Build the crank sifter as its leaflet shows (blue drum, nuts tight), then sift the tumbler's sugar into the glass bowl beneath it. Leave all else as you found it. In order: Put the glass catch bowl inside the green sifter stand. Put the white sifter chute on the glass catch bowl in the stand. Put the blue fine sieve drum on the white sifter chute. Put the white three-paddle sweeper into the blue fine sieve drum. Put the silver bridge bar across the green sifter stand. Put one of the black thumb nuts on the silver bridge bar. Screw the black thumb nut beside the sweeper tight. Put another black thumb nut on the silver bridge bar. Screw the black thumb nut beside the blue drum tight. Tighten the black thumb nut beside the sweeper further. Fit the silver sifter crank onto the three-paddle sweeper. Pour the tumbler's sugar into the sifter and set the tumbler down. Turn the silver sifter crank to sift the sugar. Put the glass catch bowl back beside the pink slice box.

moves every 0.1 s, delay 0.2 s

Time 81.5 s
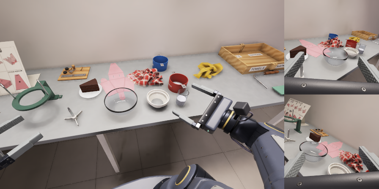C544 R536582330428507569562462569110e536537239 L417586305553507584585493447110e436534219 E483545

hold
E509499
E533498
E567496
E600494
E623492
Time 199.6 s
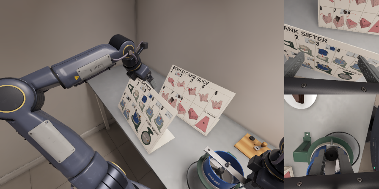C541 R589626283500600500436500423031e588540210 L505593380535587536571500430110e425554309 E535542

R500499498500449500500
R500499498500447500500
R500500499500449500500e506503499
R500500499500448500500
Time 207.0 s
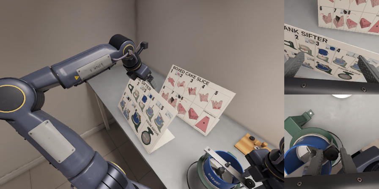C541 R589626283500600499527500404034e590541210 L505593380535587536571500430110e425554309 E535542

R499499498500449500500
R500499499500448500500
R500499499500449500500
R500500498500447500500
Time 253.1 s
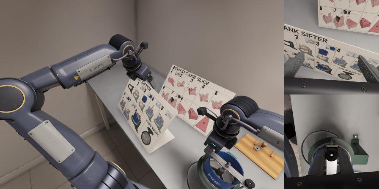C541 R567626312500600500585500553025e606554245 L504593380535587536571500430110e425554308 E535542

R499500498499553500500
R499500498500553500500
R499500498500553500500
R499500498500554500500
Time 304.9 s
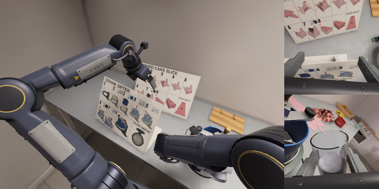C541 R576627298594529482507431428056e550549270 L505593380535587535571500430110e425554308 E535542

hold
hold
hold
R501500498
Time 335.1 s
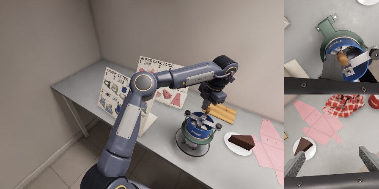C541 R643601300547587517535500406110e578536222 L577620361500600500532500405000e501573344 E535542

hold
hold
hold
hold
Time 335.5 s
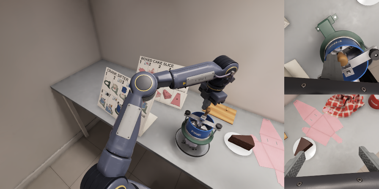C541 R643601300547587517535500406110e578536222 L577620361500600500532500405000e502573344 E535542

L516500486
L530500472
L525500459
L506499454
L485498455
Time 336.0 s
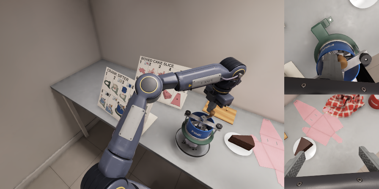C541 R643601300547587517535500406110e578536222 L585621353500600500532500405000e509574340 E535542

L469498461e470486505
L458499478
L452500493
L454499513
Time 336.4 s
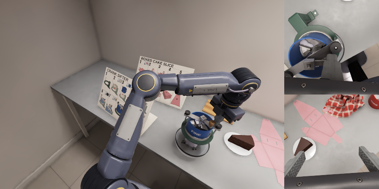C541 R643601300547587517535500406110e578536222 L578620336500600500532500405000e497567342 E535542

L461499529
L475499541
L493500546
L512500545
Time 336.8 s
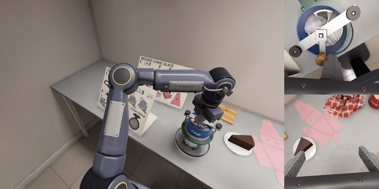C541 R643600300547587517535500406110e578536222 L561620343500600500532500405000e482565344 E535542

L527500537
L539499520
L546499505
L545499486
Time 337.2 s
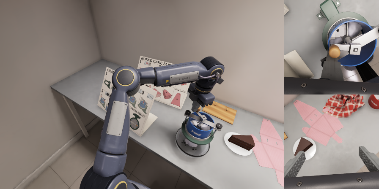C541 R643600300547587517535500406110e578536222 L568620361500600499532499405000e494572346 E535542

L538500470
L522499458
L506499451
L487498454e484489501
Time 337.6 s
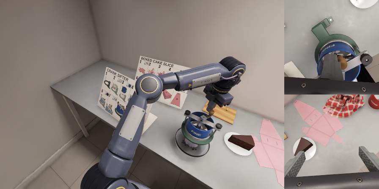C541 R643601300547587517535500406110e578536222 L585621353500600499532500405000e509574341 E535542

L471499462
L458499477
L451499492
L454499512
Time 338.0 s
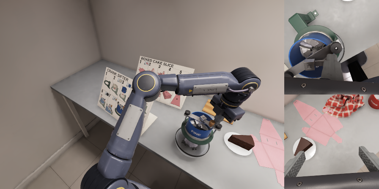C541 R643601300547587517535500406110e578536222 L578621336500600500532501405000e497568342 E535542

L460499528
L476499541
L493499547
L512500545
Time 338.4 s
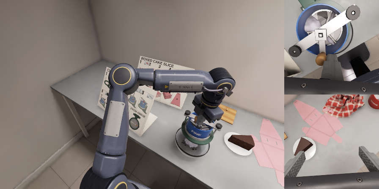C541 R643601300547587517535500406110e579536222 L561620343500600500532500405000e482565344 E535542

L527500536
L540500522
L547500505
L545499486
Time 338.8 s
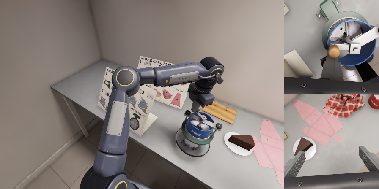C541 R643601300547587517535500406110e578536222 L568620361500600499532499405000e494572346 E535542

L538499470
L522499458
L506499452e502495496
L487499453
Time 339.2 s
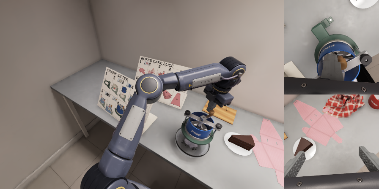C541 R643601300547587517535500406110e578536222 L585621353500600500532500405000e509574341 E535542

L470499463
L457499477
L451499492
L453499512
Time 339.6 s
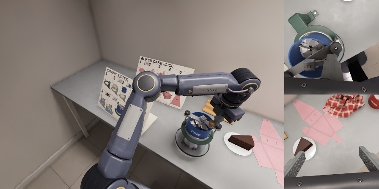C541 R643601300547587517535500406110e578536222 L578621336500600500532500405000e498568343 E535542

L460499528
L476499540
L492500547
L512500545
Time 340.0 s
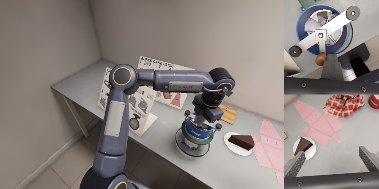C541 R643601300547587517535500406110e578536222 L561621343500600500532500405000e482566345 E535542

L527499537
L539500519
L543500504
L528499497
